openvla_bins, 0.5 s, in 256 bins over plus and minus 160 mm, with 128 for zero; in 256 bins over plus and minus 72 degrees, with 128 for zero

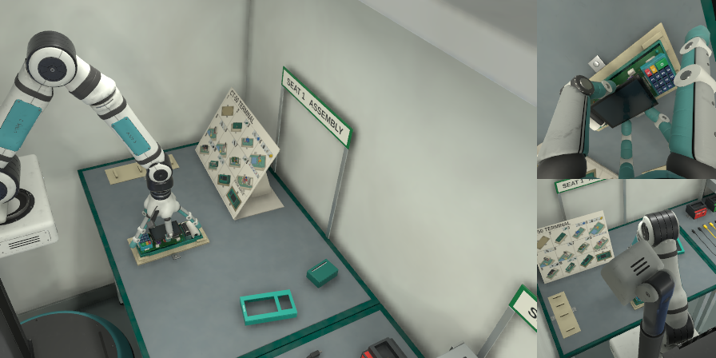R -329 157 1532, -8 76 64, -47 -60 65, 62, tips 0 -38 147, 107 -34 135, 23 32 147, -23 32 147, -102 -33 138. Base. Camera 1182, 7 -77 -64

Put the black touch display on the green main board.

128 133 131 128 128 128 75 128 128 128 128 128 128 128 128 128 128 128 128 128 128 128 128 128 128
